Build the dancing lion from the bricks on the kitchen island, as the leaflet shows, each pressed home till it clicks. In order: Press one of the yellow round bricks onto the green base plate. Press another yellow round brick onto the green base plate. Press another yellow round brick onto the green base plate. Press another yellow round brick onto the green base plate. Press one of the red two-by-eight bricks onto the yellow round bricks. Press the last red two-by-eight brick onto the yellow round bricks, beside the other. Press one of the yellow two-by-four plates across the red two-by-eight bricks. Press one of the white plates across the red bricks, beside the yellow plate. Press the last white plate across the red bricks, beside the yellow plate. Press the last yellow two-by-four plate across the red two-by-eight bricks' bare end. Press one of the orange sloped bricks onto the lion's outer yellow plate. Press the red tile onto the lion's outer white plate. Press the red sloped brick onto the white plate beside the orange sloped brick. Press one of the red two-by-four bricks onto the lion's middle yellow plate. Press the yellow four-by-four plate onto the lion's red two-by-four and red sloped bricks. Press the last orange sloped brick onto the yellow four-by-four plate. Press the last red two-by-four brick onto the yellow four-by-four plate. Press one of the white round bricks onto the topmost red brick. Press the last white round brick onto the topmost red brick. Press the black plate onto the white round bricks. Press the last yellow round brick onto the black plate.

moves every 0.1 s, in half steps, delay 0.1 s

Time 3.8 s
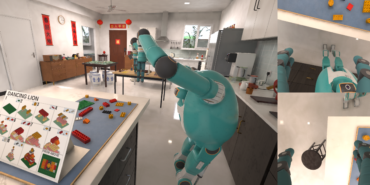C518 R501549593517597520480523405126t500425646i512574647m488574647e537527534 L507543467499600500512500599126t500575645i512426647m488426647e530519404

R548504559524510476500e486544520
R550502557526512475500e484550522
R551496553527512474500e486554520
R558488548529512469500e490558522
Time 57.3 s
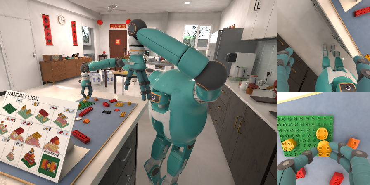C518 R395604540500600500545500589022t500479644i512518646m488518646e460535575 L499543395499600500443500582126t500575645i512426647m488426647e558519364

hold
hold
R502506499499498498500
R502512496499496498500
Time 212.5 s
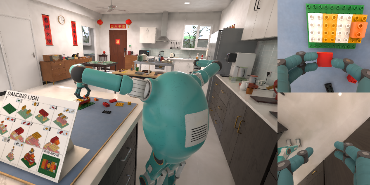C518 R652593628500600500589500546045t500468646i512530646m488531647e662534554 L394599519501600500551500586025t500523630i512481631m488481631e421539450

L441494506
L463500503
L480502501
L492502499
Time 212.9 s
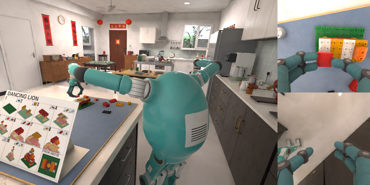C518 R652593628500600500589500546045t500468646i512530646m488531647e662534554 L381598521500600500549500587025t500523630i512481631m488481631e422541458

L497502500
hold
hold
L501506502502498499500
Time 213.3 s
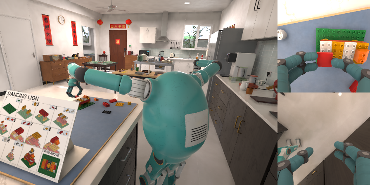C518 R652593628500600500589500546045t500468646i512530646m488531647e662534554 L380598521500600500549500587025t500523630i512481631m488481631e422541459

L504512502
L504522502500498500500
L504528502500498500500
L501528502
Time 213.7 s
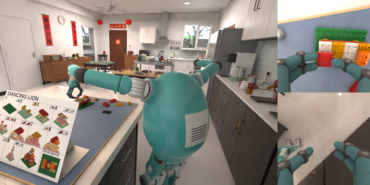C518 R652593628500600500589500546045t500468646i512530646m488531647e662534554 L380602521500600500548500588025t500523630i512481631m488481631e422542459

L500520500e500502500
L500510500e501496502
hold
hold
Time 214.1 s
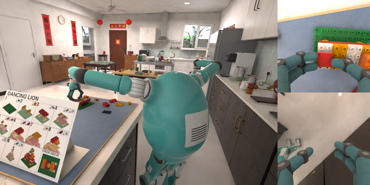C518 R652593628500600500589500546045t500468646i512530646m488531647e662534554 L381605521500600500548500588025t500523630i512481631m488481631e421543459

hold
hold
L500500500
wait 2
Lt500489494i500509496m500509496
L500502500t500483491i500513494m500513494
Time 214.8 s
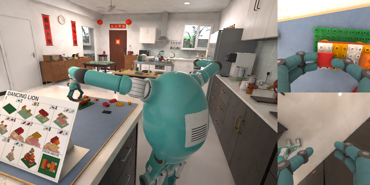C518 R652593628500600500589500546045t500468646i512530646m488531647e662534554 L381606521500600500548500588025t500523630i512481631m488481631e422543459

L500506500t500480488i500516492m500516492
L500512500
L500516500
L500522500
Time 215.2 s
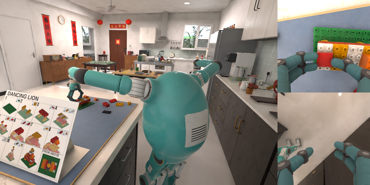C518 R652593627500600500589500546045t500468646i512530646m488531647e662534554 L381607521500600501548499588025t500523630i512481631m488481631e421544459

L500528500
L500530500499500498500
L500534500
L500536500
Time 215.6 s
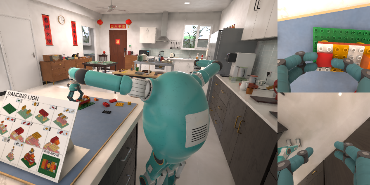C518 R653593627500600500589500546045t500468646i512530646m488531647e662534554 L381608521500600501548499588025t500523629i512480630m488480630e421544459

L500532500
L500526500
L500518500
L500510500
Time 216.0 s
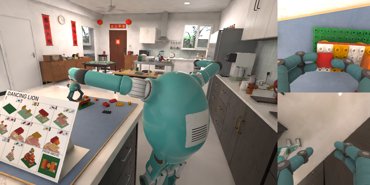C518 R653594627500600500589500546045t500468646i512530646m488531647e662534554 L381608521500600501548499588025t500523629i512480630m488480630e421545459

L500508500
L500506500
hold
hold
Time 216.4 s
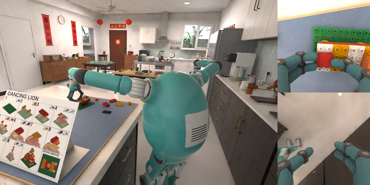C518 R652593627500600500589500546045t500468646i512530646m488531647e662534554 L381607521501600501548499588025t500523629i512480630m488480630e421544459

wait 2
Lt500485492i500513494m500513494
Lt500495498i500505499m500505499
Lt500501500i500499500m500499500
Lt500502500i500498500m500498500
Lt500504500i500496500m500496500
Lt500505500i500495500m500495500
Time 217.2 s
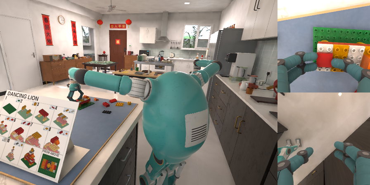C518 R652593627500600500589500546045t500468646i512530646m488531647e662534554 L381608521501600501548499588027t500523629i512480630m488480630e421544459

Lt500510502i500492500m500492500
Lt500509502
Lt500508502
Lt500506502
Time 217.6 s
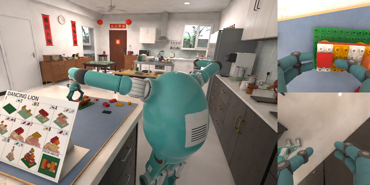C518 R652593627500600500589500546045t500468646i512530646m488531647e662534554 L381608521501600501548499588041t500530629i512472630m488472631e421544459

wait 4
Lt500502502
L500504500t500501502
hold
L500500500t500500501
L500496500t500500501
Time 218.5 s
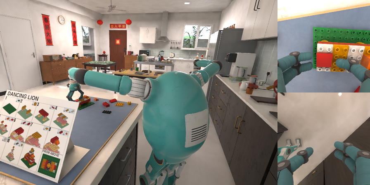C518 R652593627500600500589500546045t500468646i512530646m488531647e662534554 L381607521501600501548499588044t500532630i512471630m488471631e421544459

L500488500
L500478500t500498500
L500474500t500498499
L500476500
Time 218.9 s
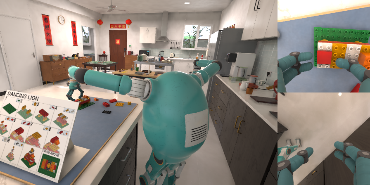C518 R652593628500600500589500546045t500468646i512530646m488531647e662534554 L381604521501600500548499588043t500531630i512471630m488471631e422543459

L500480500
L500486500
L500492500
hold
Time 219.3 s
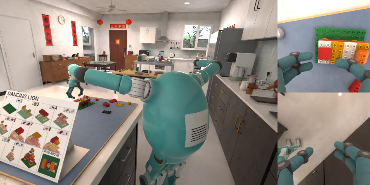C518 R652593628500600500589500546045t500468646i512530646m488531647e662534554 L381600521501600500548499588042t500530630i512471630m488471631e422541459

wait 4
Lt500509505i500490506m500490506
Lt500531510i500466512m500466512
Lt500554504i500442505m500442505
Lt500559492i500440492m500440492
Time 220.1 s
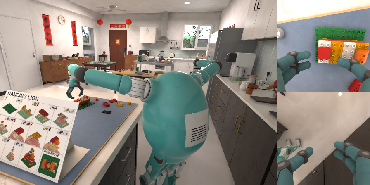C518 R652593628500600500589500546045t500468646i512530646m488531647e662534554 L381600521501600500548499588063t500540635i512460637m488460638e422541459

Lt500541488i500460488m500460488
Lt500521490m500481490
Lt500509494i500492495m500492495
hold
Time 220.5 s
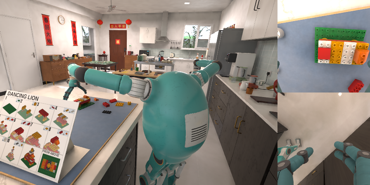C518 R652593628500600500589500546045t500468646i512530646m488531647e662534554 L381600521501600500548499588126t500598629i512401631m488401631e422541459

hold
L503494500
L508488503t500496504i500504503m500505503
L520486511500502500500t500488510i500513508m500513508
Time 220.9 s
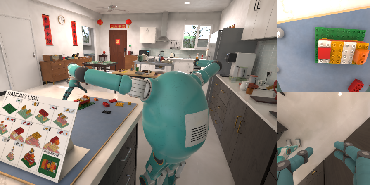C518 R652593628500600500589500546045t500468646i512530646m488531647e662534554 L381599521501600500548499588126t500602626i512398629m488398629e422541459

L537488521500504500500t500488510
L557494532500506500500t500488510i500511507m500512507
L575502541500508500500t500489508i500510506m500510506
L589510547500510500500t500488508i500513508m500513508
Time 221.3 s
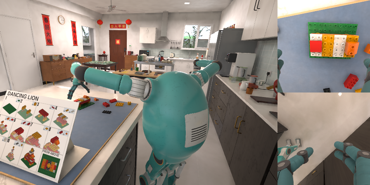C518 R652593628500600500589500546045t500468646i512530646m488531647e662534554 L389597525501600500550499586126t500590636i512410637m488410637e422539459

L594516551500510500500t500487507i500512508m500511507
L594518551500510500500t500489505i500511506m500510506
L594518551500510500500t500491503i500511504m500510504e509498535
L594518551500510500500i500513501m500510502e510498542
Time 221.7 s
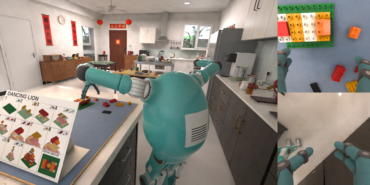C518 R652593628500600500589500546045t500468646i512530646m488531647e662534554 L409600536500600500557500582126t500576645i512423645m488423645e423540462

L594518551499510498500t500496500i500513500m500512501e514502546
L594518551499510498500t500496500i500511500m500512500
L593512552502510499500t500493500i500511500m500511500
L582518546500508500500t500490500i500512500m500511500
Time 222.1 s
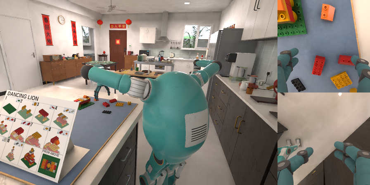C518 R652593628500600500589500546045t500468646i512530646m488531647e662534554 L430603547500600500563500578114t500569646i512439647m488437647e426540472

L570514538500506500500t500491500i500511500m500511500
L549508526500504500500t500492500i500505500m500510500
L530506516500504500500t500492500i500505500m500504500
L515504508t500492499m500504500
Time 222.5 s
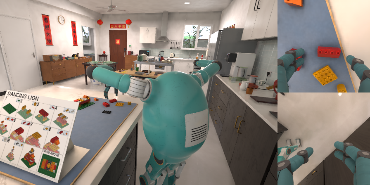C518 R652593628500600500589500546045t500468646i512530646m488531647e662534554 L445606555500600499567501575091t500558646i512451647m488450647e430541482

Lt500491499
Lt500496500i500506500m500507500
Lt500501500i500501500m500501500
Lt500498500i500503500m500503500
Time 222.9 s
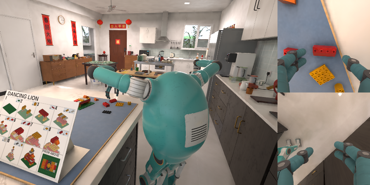C518 R652593628500600500589500546045t500468646i512530646m488531647e662534554 L447607556500600500567501574077t500549645i512455647m488454647e431542484

L500506500i500498500m500498500
L500514500
L501526502500502500500
L501534502
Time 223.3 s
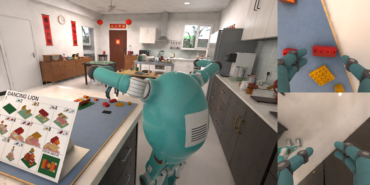C518 R652593628500600500589500546045t500468646i512530646m488531647e662534554 L447608556500600500567500574075t500547645i512455647m488455647e431542484

L501534502
L500526500t500496500i500504500m500504500
L500518500t500495500i500505500m500505500
L500510500t500495500
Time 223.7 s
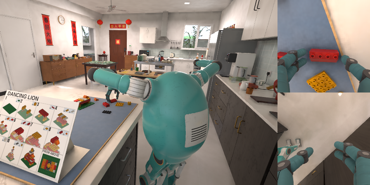C518 R652593628500600500589500546045t500468646i512530646m488531647e662534554 L447615556500600499568501573075t500546645i512455647m488455647e431546484

Lt500495500i500505500m500505500
Lt500495500i500505500m500505500
Lt500495500i500505500m500505500
Lt500500501i500505500m500505500
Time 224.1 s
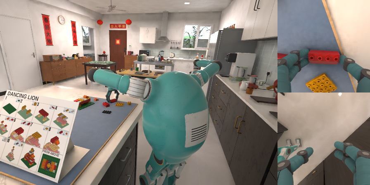C518 R652593628500600500589500546045t500468646i512530646m488531647e662534554 L447616556500600500568500573062t500540646i512461647m488461647e431546484

Lt500494499m500504499
Lt500481496i500513498m500513498
Lt500468491i500521495m500521495
Lt500467490i500524494m500524494
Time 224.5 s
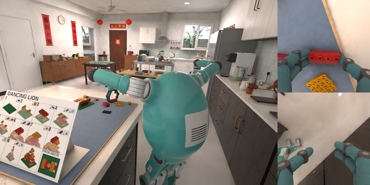C518 R652593628500600500589500546045t500468646i512530646m488531647e662534554 L447616556500600500568500573058t500538645i512463647m488463647e431546484

Lt500467490i500526494m500526494
L500494500
L500488500
L497478500500498500500m500526494
L492470497500492500500
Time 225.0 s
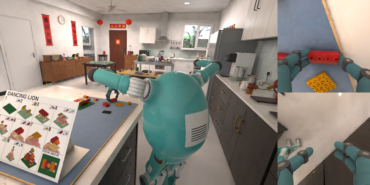C518 R652593628500600500589500546045t500468646i512530646m488531647e662534554 L447614556500600500568500573057t500537645i512463647m488463647e431546484

L482466494500484500500
L474468491500478500500
L467472486500470500500
L463476485500464500500
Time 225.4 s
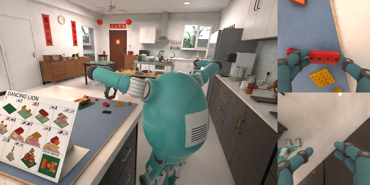C518 R652593628500600500589500546045t500468646i512530646m488531647e662534554 L443607555500600500558500582057t500537645i512463647m488463647e430543482

L458480486500462500500
L458480486500462500500
L457480484500462500500
L459480483500462500500e496484483
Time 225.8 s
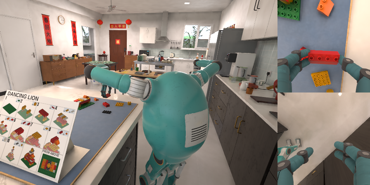C518 R652593628500600500589500546045t500468646i512530646m488531647e662534554 L434603552500600500532500595057t500537645i512463647m488463647e428540478

L459480483500462500500
L460480484498462501500
L458482486498462501500
L460480487501462502500
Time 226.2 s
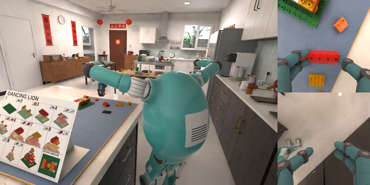C518 R652593627500600500589500546045t500468646i512530646m488531647e662534554 L425598548500600499503501600057t500537645i512463647m488463647e427538474

L458480486501462502500
L459480483500464500500
L459480483500464500500
L458482486500462500500
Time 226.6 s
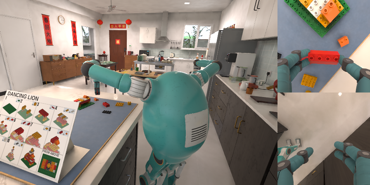C518 R652593627500600500589500546045t500468646i512530646m488531647e662534554 L416594545500600500475500597057t500537645i512463647m488463647e426536471

L458486486500462500500
L457490484498462501500
L456496483498462501500
L456502483500464500500
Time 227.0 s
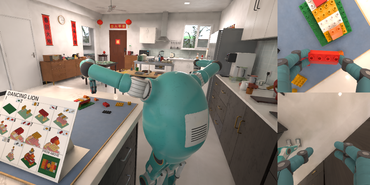C518 R652593628500600500589500546045t500468646i512530646m488531647e662534554 L406591542500600500448500585057t500537645i512463647m488463647e426535470

L456506483500464500500
L456506483501462502500
L457506484501462502500i500529493m500521495
L457506484500464500500
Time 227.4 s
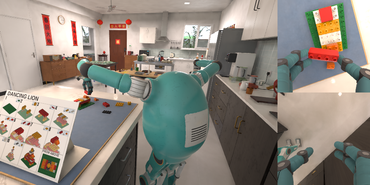C518 R652593628500600500589500546045t500468646i512530646m488531647e662534554 L396592538500600500426500567054t500536645i512462647m488467646e426536469

L465510488498470501500
L472510490498478501500
L482510494500486500500
L489508496500492500500
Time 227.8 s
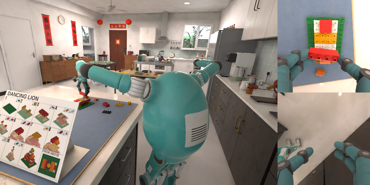C518 R652593628500600500589500546045t500468646i512530646m488531647e662534554 L389594535500600500414500551054t500536645i512462647m488467646e426538470

L496506498500496500500
hold
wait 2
L500498500
L498496501
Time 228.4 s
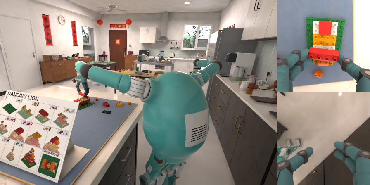C518 R652593628500600500589500546045t500468646i512530646m488531647e662534554 L388595535500600500412500548054t500536645i512462647m488467646e426539470

L498494501
hold
L501498502
hold
